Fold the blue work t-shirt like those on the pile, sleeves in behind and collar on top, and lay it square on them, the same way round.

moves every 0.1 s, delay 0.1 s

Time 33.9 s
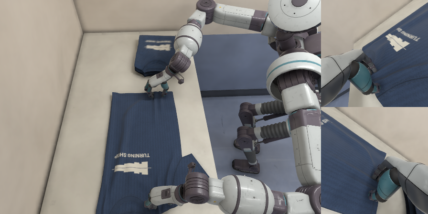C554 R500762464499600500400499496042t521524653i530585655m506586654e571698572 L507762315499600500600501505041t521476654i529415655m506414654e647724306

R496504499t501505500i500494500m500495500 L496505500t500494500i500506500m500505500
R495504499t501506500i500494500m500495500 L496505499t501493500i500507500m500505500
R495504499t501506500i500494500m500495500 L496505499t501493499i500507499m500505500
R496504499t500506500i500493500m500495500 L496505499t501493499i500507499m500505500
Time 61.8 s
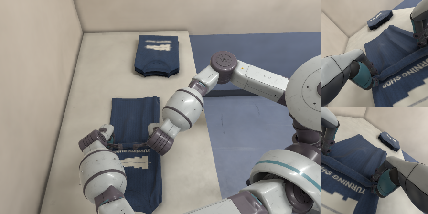C554 R499762386500600502496498600003t520541653i533562654m506565654e574689441 L446761384500600502505502400002t521460654i531438655m506437654e495676261

Ri497479490 Lt505464486
Ri497479490 Lm500511495
Rt507535487i500478490 Lt505463486
Ri499478490
Li499522490
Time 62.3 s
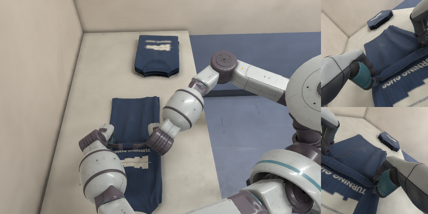C554 R499762386500600502496498600003t519541653i529563655m506565654e574689441 L446761384500600502505502400002t520460654i530439655m506437654e495676261

Rm501488495
Lm501511494
Rm501488494
R499503500m501488494 L498504499
R500501500 L498502499
R500498500 L498499500
R500493500 L499493500
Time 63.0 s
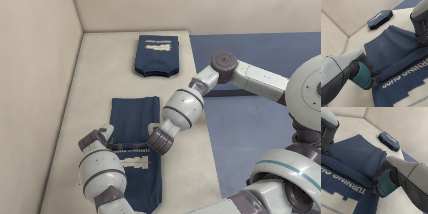C554 R499761386500600502496498600002t519541653i530562655m506565655e574689441 L446761384500600502505502400002t520460654i529439654m505438654e495676261

R501487500499500500500 L499487500
R501481500 L499481500499500500500
R501476501499500500500i498477489 L499476500
R501473501e503484503 L499473500499500500500
